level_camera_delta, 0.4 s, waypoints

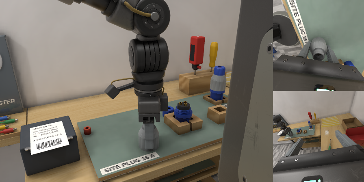R 725 -27 306, -48 34 81, 87 1 50, 110. L 21 314 472, 0 100 0, 1 0 100, 51. Camera 355, -1 37 93, 100 3 0

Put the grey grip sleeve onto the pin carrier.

R500500500 L500488500500497500494
